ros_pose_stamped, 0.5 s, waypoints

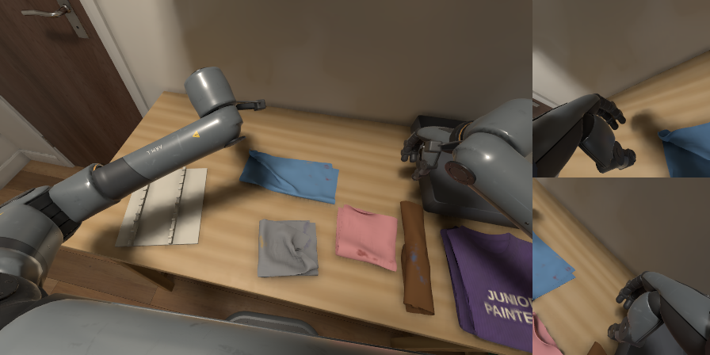R 513 -281 132, -6 -1 -100, 100 7 -7, 39, tips 17 19 124, 26 75 125, 6 74 125, -15 74 121. L 578 172 122, 1 -1 -100, -96 -29 -1, 47, tips 17 -15 123, 26 -79 124, 6 -79 124, -15 -79 121. Base. Head 8 55. Camera 121 10 581, 57 8 -82, 14 -99 0
right_pose: {position: {x: 0.5133, y: -0.2815, z: 0.1320}, orientation: {x: -0.681, y: -0.732, z: 0.024, w: 0.022}}
right_gripper: {position: 0.0388}
right_thumb: {thumb_x: 0.0167, thumb_y: 0.0192, thumb_z: 0.1241}
right_index: {index_x: 0.0261, index_y: 0.0749, index_z: 0.1250}
right_middle: {middle_x: 0.0056, middle_y: 0.0740, middle_z: 0.1248}
right_ring: {ring_x: -0.0150, ring_y: 0.0741, ring_z: 0.1210}
left_pose: {position: {x: 0.5780, y: 0.1721, z: 0.1216}, orientation: {x: 0.804, y: -0.595, z: 0.005, w: 0.000}}
left_gripper: {position: 0.0469}
left_thumb: {thumb_x: 0.0170, thumb_y: -0.0153, thumb_z: 0.1233}
left_index: {index_x: 0.0264, index_y: -0.0786, index_z: 0.1242}
left_middle: {middle_x: 0.0056, middle_y: -0.0787, middle_z: 0.1245}
left_ring: {ring_x: -0.0154, ring_y: -0.0786, ring_z: 0.1212}
base: {forward: 0.0000, left: 0.0000, turn_left: 0.000}
head: {pan: 0.139, tilt: 0.961}

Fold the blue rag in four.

right_pose: {position: {x: 0.4797, y: -0.2946, z: 0.1284}, orientation: {x: -0.523, y: -0.852, z: 0.013, w: 0.003}}
right_gripper: {position: 0.0592}
right_thumb: {thumb_x: 0.0167, thumb_y: 0.0086, thumb_z: 0.1241}
right_index: {index_x: 0.0266, index_y: 0.0846, index_z: 0.1249}
right_middle: {middle_x: 0.0056, middle_y: 0.0850, middle_z: 0.1248}
right_ring: {ring_x: -0.0156, ring_y: 0.0847, ring_z: 0.1210}
left_pose: {position: {x: 0.5700, y: 0.1592, z: 0.1122}, orientation: {x: 0.598, y: -0.802, z: 0.009, w: -0.001}}
left_gripper: {position: 0.0497}
left_thumb: {thumb_x: 0.0171, thumb_y: -0.0136, thumb_z: 0.1233}
left_index: {index_x: 0.0265, index_y: -0.0800, index_z: 0.1241}
left_middle: {middle_x: 0.0056, middle_y: -0.0799, middle_z: 0.1244}
left_ring: {ring_x: -0.0155, ring_y: -0.0798, ring_z: 0.1212}
